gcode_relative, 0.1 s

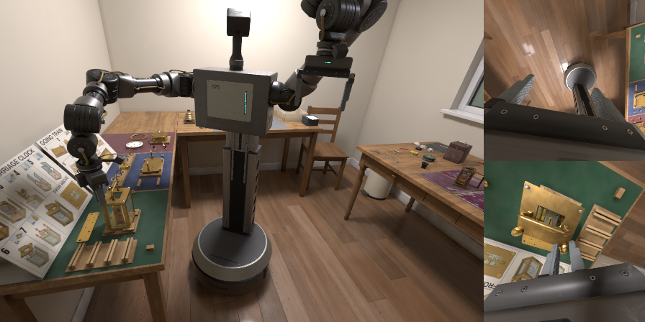R 633 -275 152, -1 2 -100, 41 91 1, 19. L 425 375 514, 0 0 -100, 0 -100 0, 110. Base. Camera 1092 357 647, -85 -25 -46, -31 95 5

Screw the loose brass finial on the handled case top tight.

T1 G91 G1 X0.3 Y-0.1 Z-0.4 A0.0 B0.0 C12.3 S18.8
